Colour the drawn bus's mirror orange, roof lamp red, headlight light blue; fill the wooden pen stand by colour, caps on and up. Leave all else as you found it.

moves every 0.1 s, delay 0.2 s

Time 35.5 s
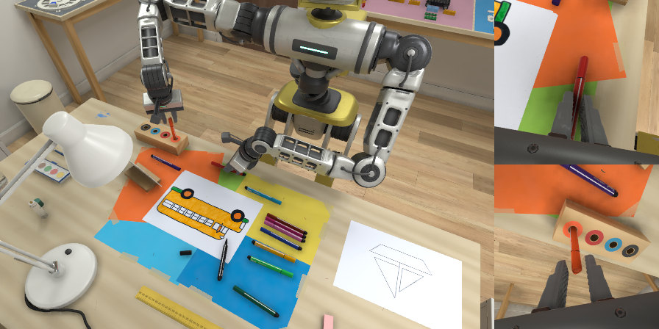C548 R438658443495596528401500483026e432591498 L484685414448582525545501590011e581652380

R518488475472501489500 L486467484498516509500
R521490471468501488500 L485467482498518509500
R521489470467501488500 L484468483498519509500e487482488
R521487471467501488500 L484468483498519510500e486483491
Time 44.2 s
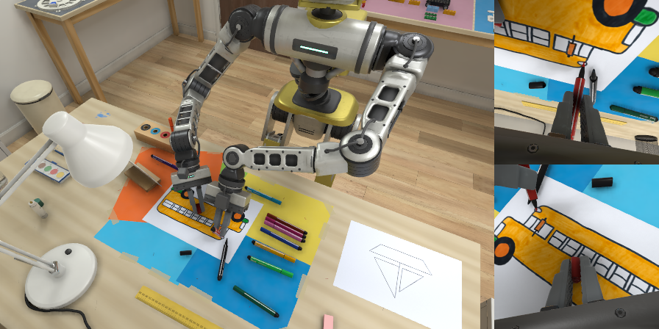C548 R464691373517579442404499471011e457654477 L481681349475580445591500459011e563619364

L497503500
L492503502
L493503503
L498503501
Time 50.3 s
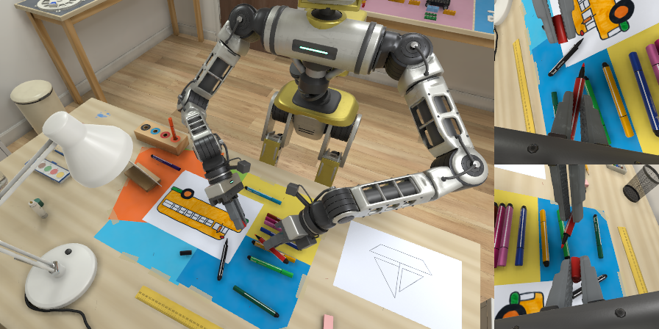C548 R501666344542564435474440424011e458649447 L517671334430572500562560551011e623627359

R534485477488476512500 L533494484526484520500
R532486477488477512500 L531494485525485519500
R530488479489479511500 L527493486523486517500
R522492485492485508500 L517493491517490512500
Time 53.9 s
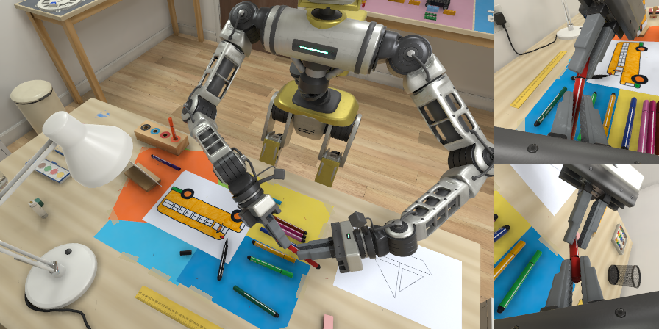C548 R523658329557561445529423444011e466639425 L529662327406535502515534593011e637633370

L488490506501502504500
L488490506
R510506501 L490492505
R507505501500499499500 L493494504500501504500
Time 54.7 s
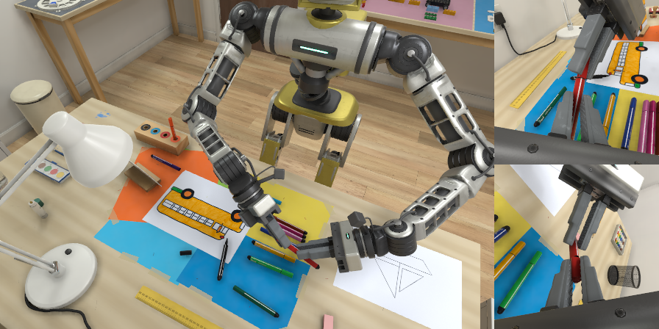C548 R523657329557561445529422444011e466639425 L529662327407536502515534593011e637633370

R497499499 L502501499500500500500
R497499499
hold
hold
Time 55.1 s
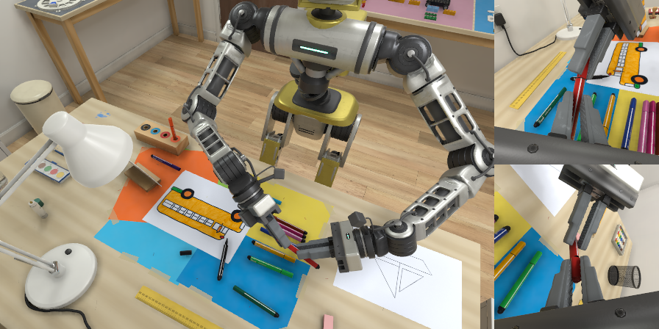C548 R523657329557561446529423444011e466639425 L529662327406535502515535593011e637633370

Le502496498
Le504489495
Le504483492
Le503482491
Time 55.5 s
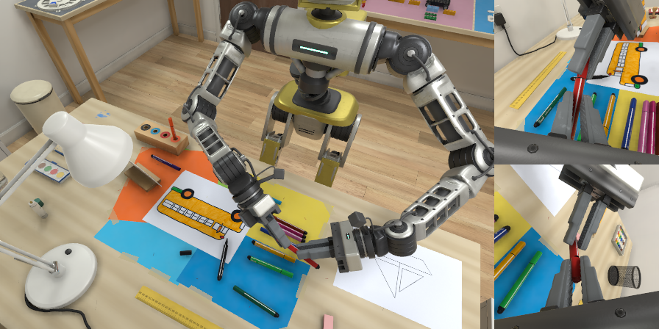C548 R523657329557561446529423444011e466639425 L529662327406535502515535593011e638631369

Le503483492
Le502483492
Le501484493
Le500485493
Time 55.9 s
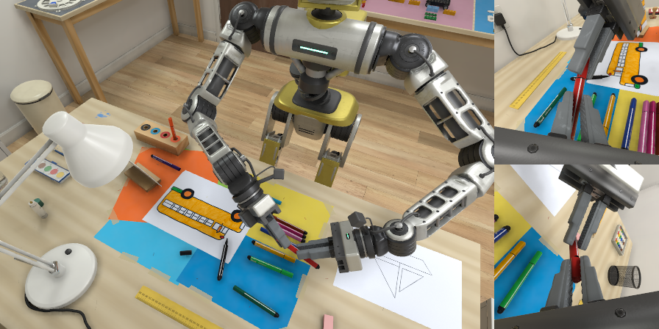C548 R523657329557561446529423444011e466639425 L529662327406535502515535593011e638624365

L502501499500500500517e500487494
R498500500
L502499500
L504498500
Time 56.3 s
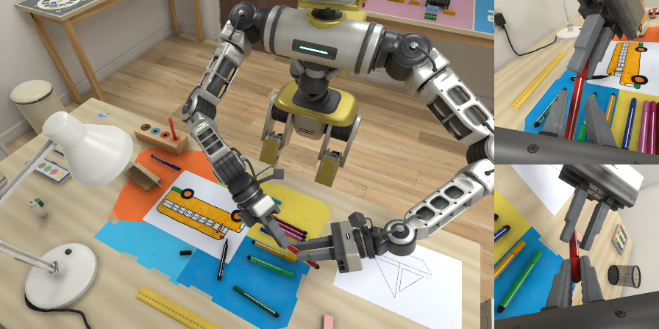C548 R522657329557561445529422444011e465639425 L530662327406535502515535593028e638619363

R499499501 L508498500
R495497504500501500500 L515498500501499500500
R489495509502503500500 L519497501503496500500
R484495515504507499500e489504514 L513497504505491500500
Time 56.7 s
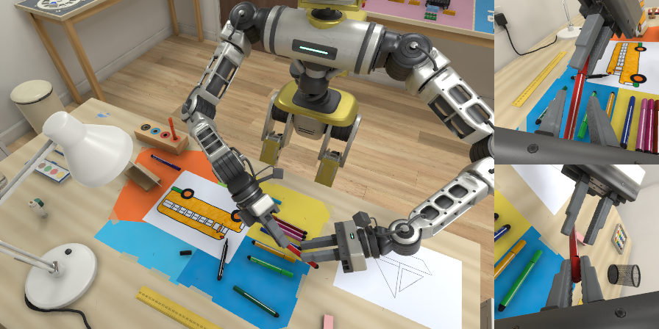C548 R521657330557561445529422444011e465639426 L533661327406535502515534593028e641618364

R480497520506510499500 L504498507508487499500
R478498523507512499500 L497500510510485499500
R477498524507512499500 L494500511511484499500
R477498525507513499500 L492500511511483499500
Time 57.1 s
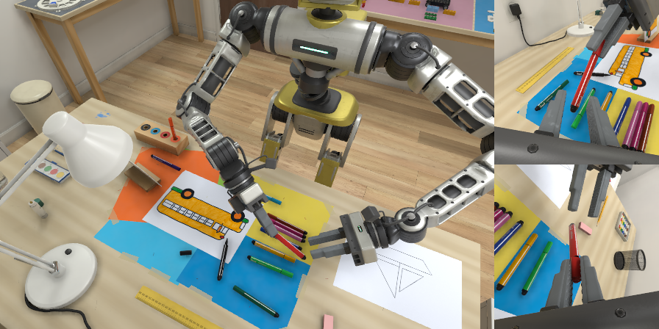C548 R512655339548566442518428433011e459640433 L536661330408537488496521598028e646614367

R477498526508513499500 L492499511511483499500
R477497526508513499500 L493499511510483500500
R476497525508513499500 L494500511510483499500
R477498525508513498500 L495502512511483499500e487491490
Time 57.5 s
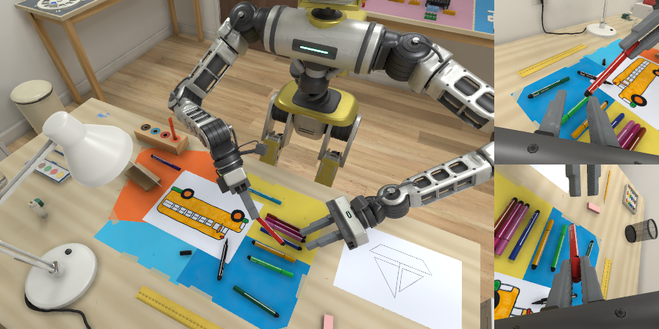C548 R502654350538571441503435424011e452640442 L533660335413541471471506595028e644606363

R477498525507513498500 L495502511511483499500e489498492
R477498526507513499500 L494501512511483499500
R477498526508513499500 L494501512511483499500
R477498526508513499500e491496518 L494501513511483499500
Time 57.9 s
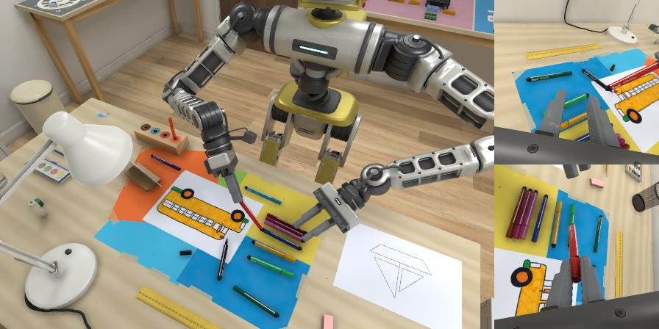C548 R492653361528577443485444418011e446639451 L530661340423548457448491585028e639604359

R477498526508513499500e492496519 L495501513511484499500
R477498526508513499500e491494519 L495501512511484499500
R477498527508513499500 L495501512511483499500
R477498527507513499500 L495501513510483499500
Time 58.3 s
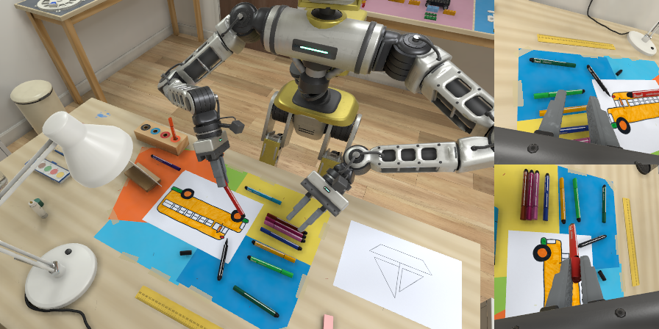C548 R482652373519583447468454417011e442637459 L528661346436557449428480567028e630606355

R477497527507513499500 L494501514511483499500
R475498529508514499500 L494503515512481498500
R472499532510516498500 L494505516512479498500
R468499538511518498500 L493510519514476499500
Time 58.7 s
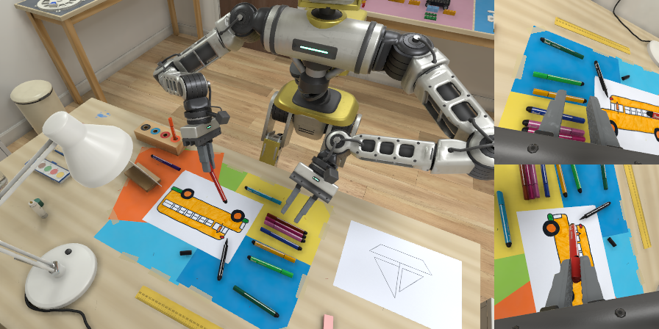C548 R473651384511587453453463420011e438632469 L526662351450566445415473545028e618609352

R464499543512521498500 L492514523516472499500e453516499
R461500548513523498500 L492516526517469498500e450516503
R459500550514523498500 L491516527517468498500e454520508
R459500550514523498500 L491518528518468499500
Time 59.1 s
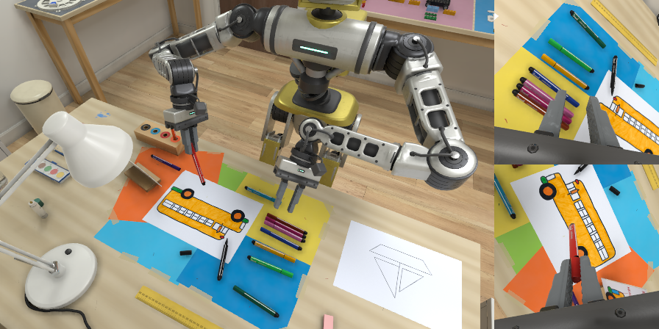C548 R458651402502594467429478434011e433621485 L523667361474580446405469501028e598616352

R461500549514524498500 L491518528518469499500
R463499547513522498500 L491516528517470498500e470511511
R465498545512521498500e510422523 L490515527516472498500e472497506
R464498546513522499500e515440516 L490514527516471499500e476494505
